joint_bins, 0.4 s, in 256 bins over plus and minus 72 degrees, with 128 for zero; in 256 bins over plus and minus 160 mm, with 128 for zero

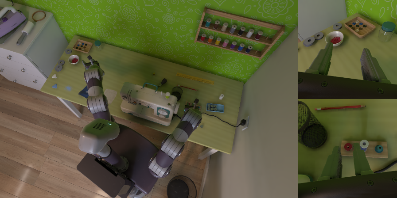R joints 2 34 42 86 136 31 18, 564 -130 78, 62 33 -71, 46 -89 -1, 26. L joints 48 29 47 75 33 -40 146, 392 681 175, 29 86 -41, 87 -42 -27, 56. Torso joints 676. Base. Camera -65 -207 1464, 33 23 -92, 57 -82 -1

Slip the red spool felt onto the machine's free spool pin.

125 142 126 115 131 126 129 70 128 128 128 128 128 128 128 153 128 128 128 128
